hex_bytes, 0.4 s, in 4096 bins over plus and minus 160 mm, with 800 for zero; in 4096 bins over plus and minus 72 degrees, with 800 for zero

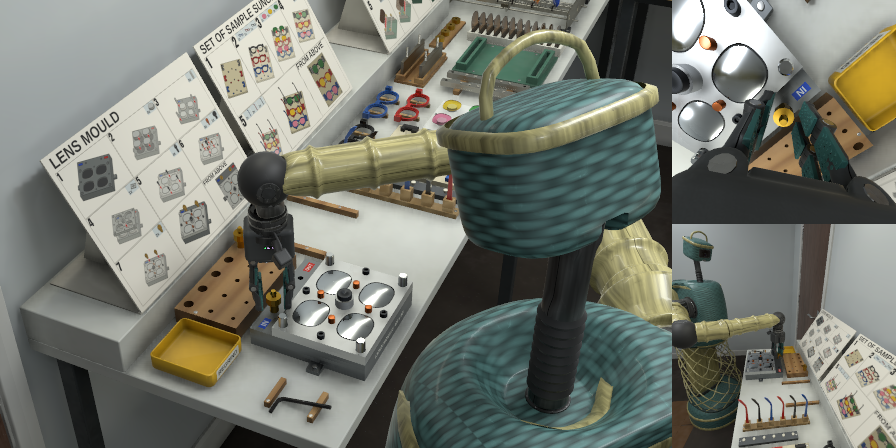R -113 1037 1225, 1 100 0, -100 1 -7, 35. Base. Camera 1115, 0 59 81, 100 1 0

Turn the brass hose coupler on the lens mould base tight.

8067FF8067FE800305AFF800800800
